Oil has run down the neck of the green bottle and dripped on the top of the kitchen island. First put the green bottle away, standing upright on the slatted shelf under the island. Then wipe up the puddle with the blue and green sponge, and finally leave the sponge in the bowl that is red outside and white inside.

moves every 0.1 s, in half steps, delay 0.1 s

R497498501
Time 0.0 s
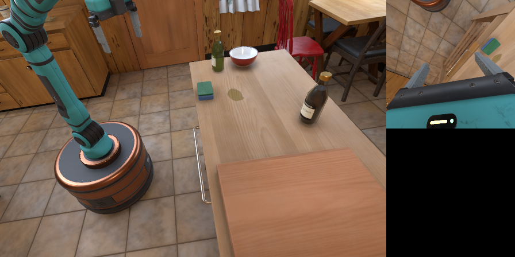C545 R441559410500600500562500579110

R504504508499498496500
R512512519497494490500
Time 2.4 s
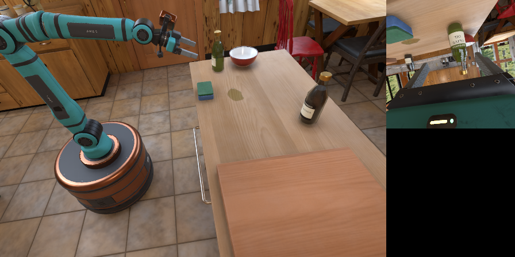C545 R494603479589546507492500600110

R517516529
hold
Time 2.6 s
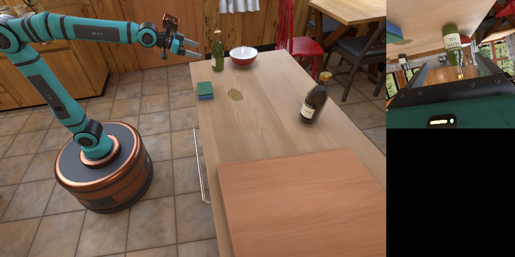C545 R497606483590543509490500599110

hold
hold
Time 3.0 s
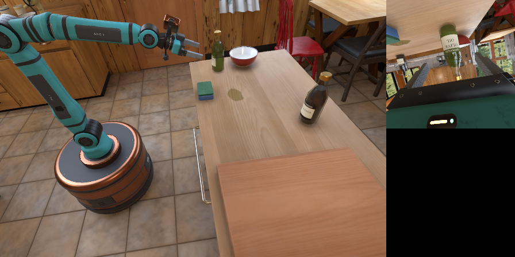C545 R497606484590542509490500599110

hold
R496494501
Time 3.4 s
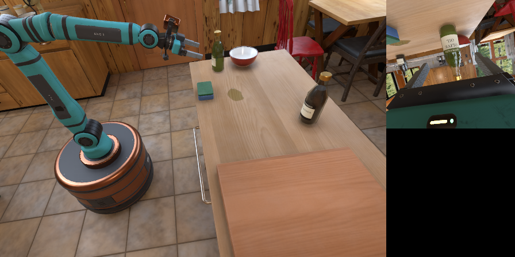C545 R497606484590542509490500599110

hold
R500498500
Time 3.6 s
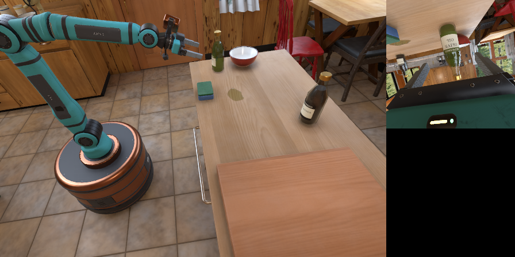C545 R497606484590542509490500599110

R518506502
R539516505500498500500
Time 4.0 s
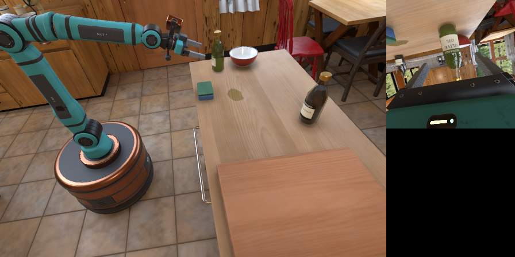C545 R502608485590542510489500599110

R582538514
R574532511
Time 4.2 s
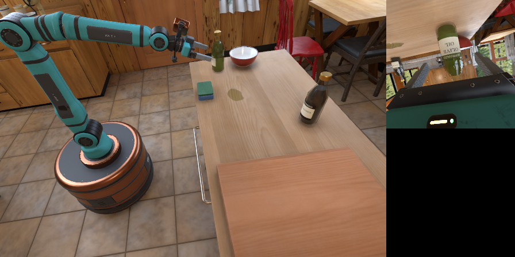C545 R511612486590543510489500599110

R559526508
R547520506
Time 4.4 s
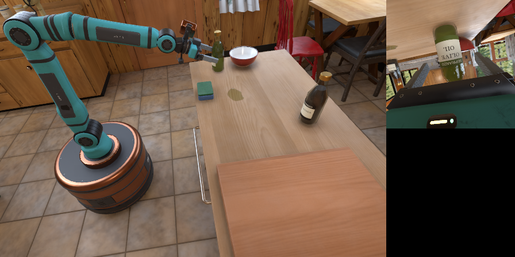C545 R516614487590543510489500599110

R536516506
R530510504
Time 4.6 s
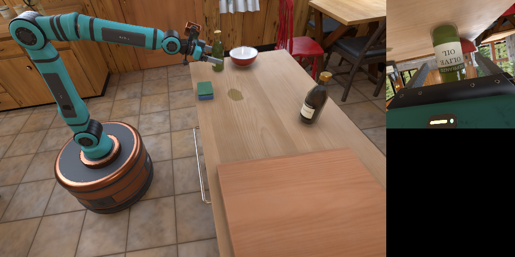C545 R520617487590543510489500599110

R520506505
hold
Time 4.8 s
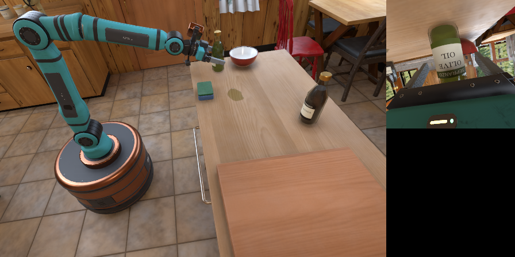C545 R523618488590543510489500599110

hold
R496496499500500500460
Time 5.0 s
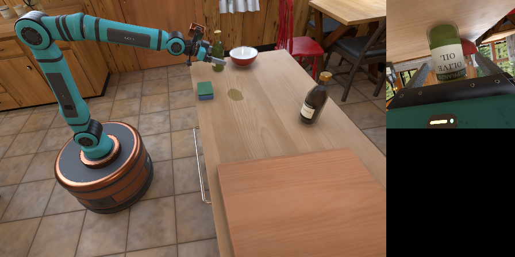C545 R524618488590542510489500599110

R496498499500500500460
R498498499500500500460
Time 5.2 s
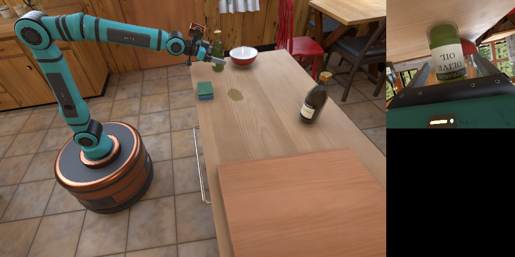C545 R524618488590543510489500599093

R497498501501500498460
R497496501500500500460
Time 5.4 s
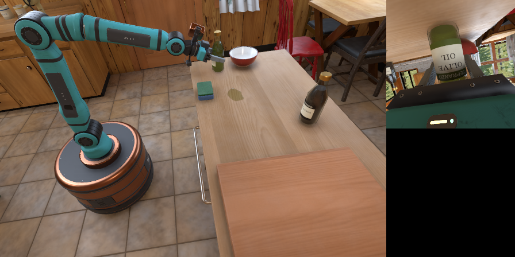C545 R524618488590543510489500599059

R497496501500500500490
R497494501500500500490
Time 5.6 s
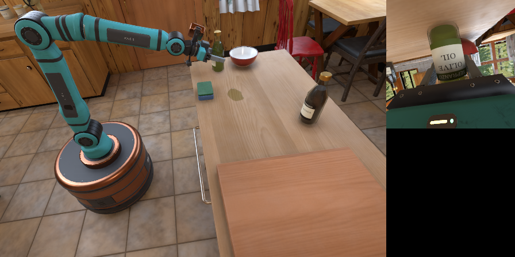C545 R524618488590543510489500599059

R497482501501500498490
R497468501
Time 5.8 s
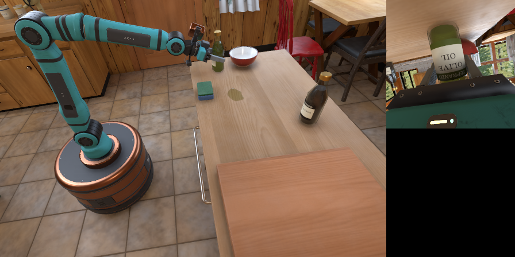C545 R524618488590543510489500599059

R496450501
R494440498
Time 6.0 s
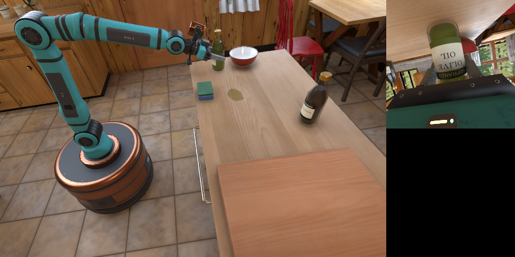C545 R524616488590542510488500599060

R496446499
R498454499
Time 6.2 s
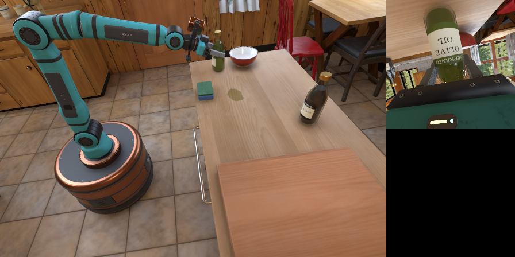C545 R524609488590542510489500599061

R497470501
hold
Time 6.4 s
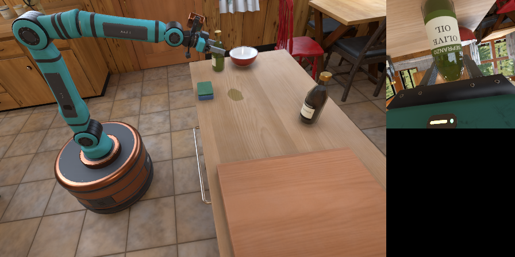C545 R524606488590542510489500599061

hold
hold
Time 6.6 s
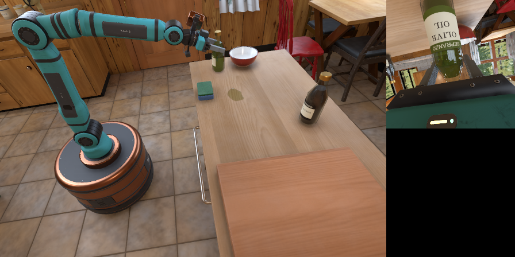C545 R524606488590542510489500599061

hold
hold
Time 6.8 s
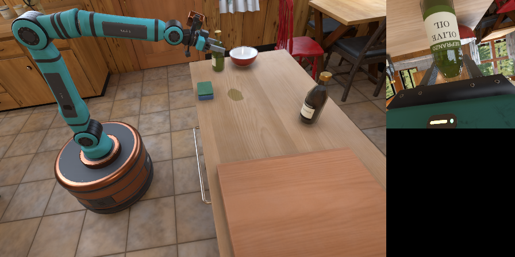C545 R524606488590542510489500599058

R498498499500500500532
hold
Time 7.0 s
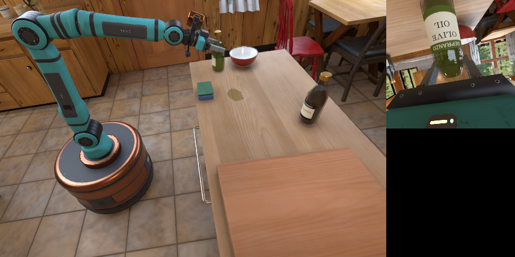C545 R524606488590542510489500599060

hold
hold
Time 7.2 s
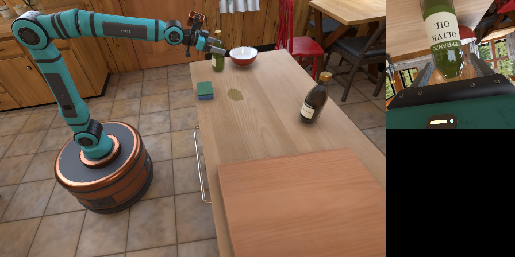C545 R524606488590542510489500599090

R496498501
R496512501
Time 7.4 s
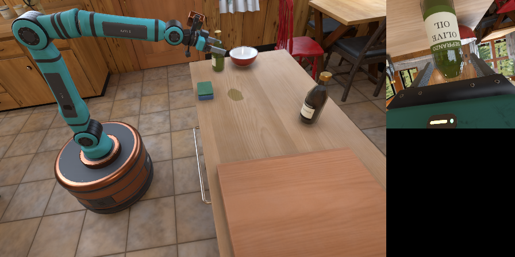C545 R524606488590542510489500599090

R497528501
R498544499
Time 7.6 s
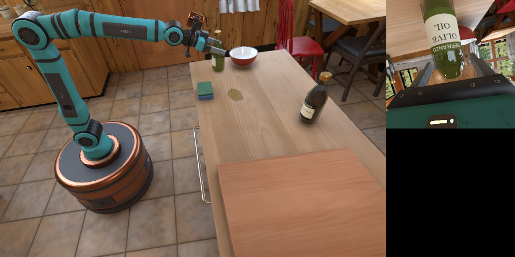C545 R524608488590542510489500599090

R498550499
R496546499
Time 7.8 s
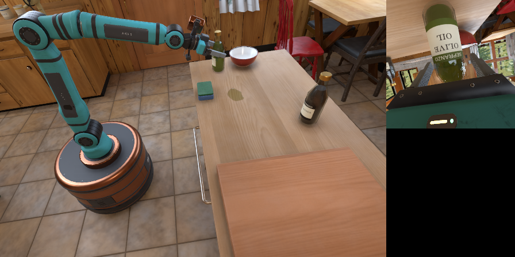C545 R524613488590542510489500599090

R496536501
R496520501
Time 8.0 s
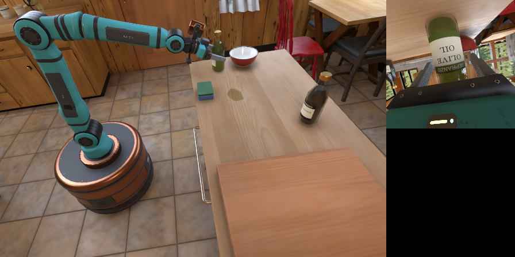C545 R524617488590542510489500599090

hold
hold
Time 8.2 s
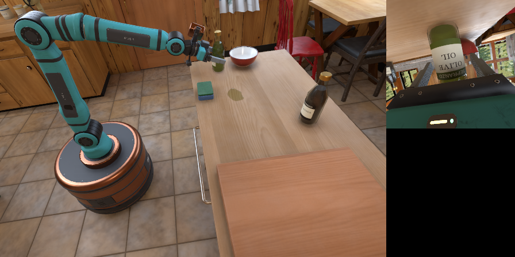C545 R524618488590542510489500599090

R498498499500502500460
R498498499500502500460
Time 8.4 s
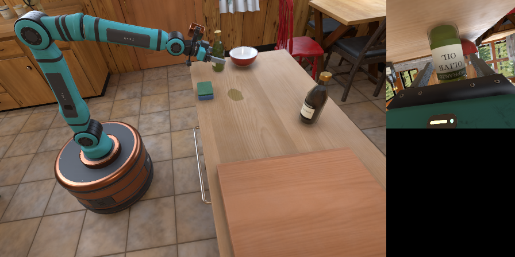C545 R524618488590542510489500599090

R497498501500500500460
R497496501500500500460
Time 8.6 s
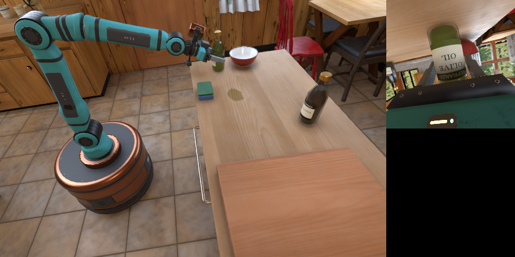C545 R524618488590542510489500599059

R497496501500500500490
R497496501500500500490
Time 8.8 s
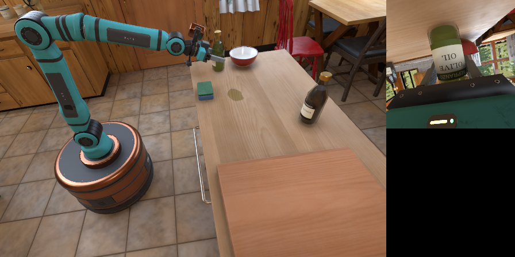C545 R524618488590542510489500599059

R497494501500500500490
R497480501
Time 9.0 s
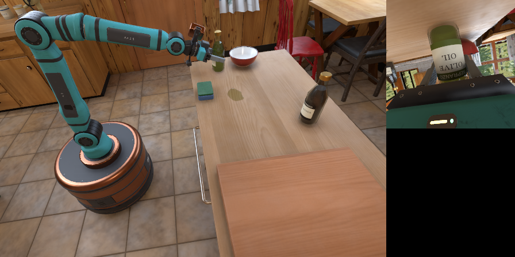C545 R524618488590542510489500599059

R497464501
R496444501
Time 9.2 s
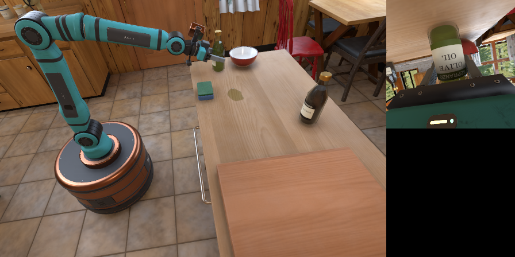C545 R524617488590543510489500599059

R494436498
R494436498
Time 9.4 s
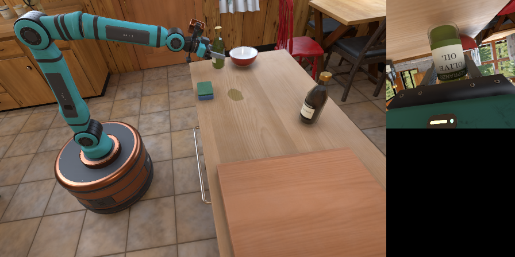C545 R524613488590543510489500599059

R496446499
R496464501
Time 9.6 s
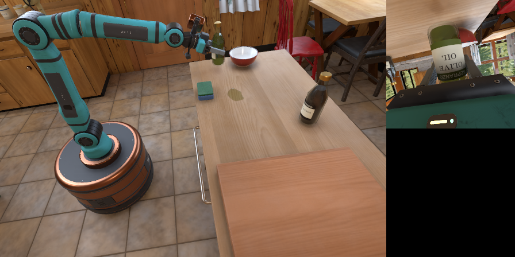C545 R524608488590543510489500599059

hold
hold
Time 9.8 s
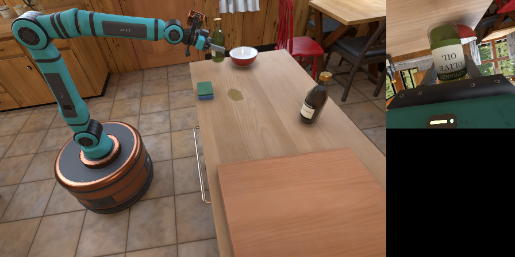C545 R524605488590543510489500599059

hold
R476490490
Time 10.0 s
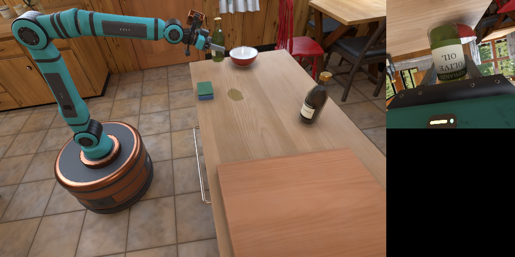C545 R524605488590543510489500599059

R453486477501502498500
R420480461501504498500
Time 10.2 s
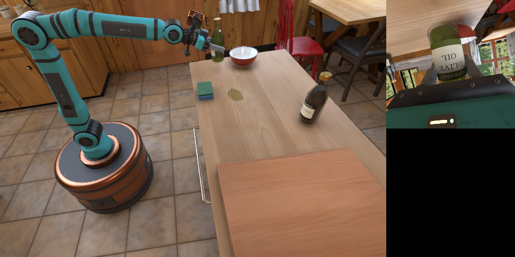C545 R521605486590542510489500599059

R398478452500506500500
R384478443500508500500
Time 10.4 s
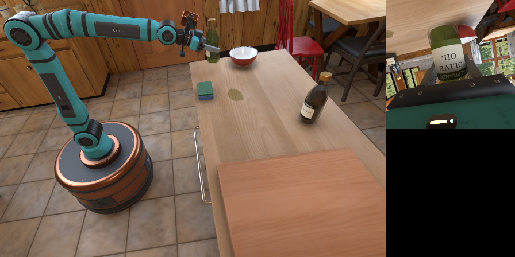C545 R515604484590542509490500600059

R378480438500508500500
R377488434500510500500
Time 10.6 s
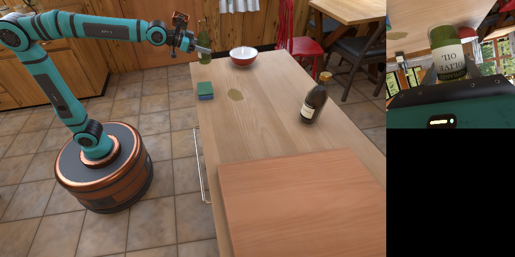C545 R502602477591542506493500600059

R379498428500510500500
R383512423499512502500
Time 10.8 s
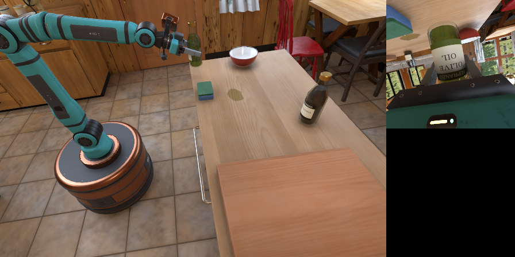C545 R494601473591541504495500600059

R388524421499514502500
R397540418499516502500
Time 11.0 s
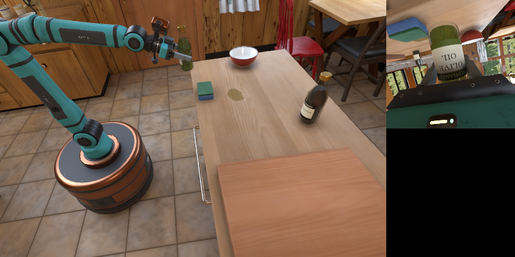C545 R484603466591542501499500600059

R407554414500518500500
R420572413500518500500
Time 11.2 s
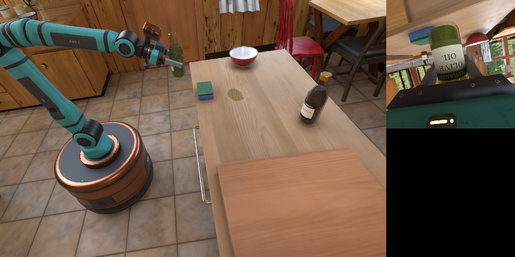C545 R476606459591542497503500600059

R433584413500518500500
R447598416499518502500
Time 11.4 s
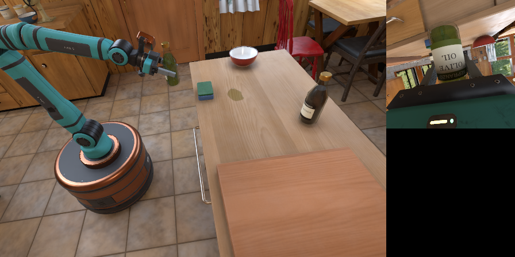C545 R469613452591541493508499600059

R457604417499518502500
R467610419499518502500
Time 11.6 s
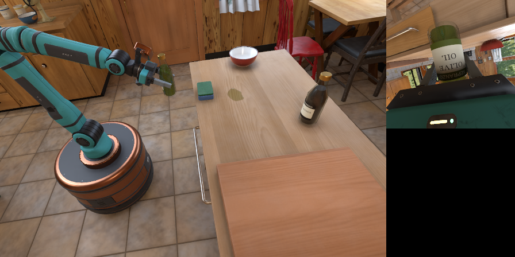C545 R464622445590542488514499599059

R471612420500516500500
R475614421500516500500
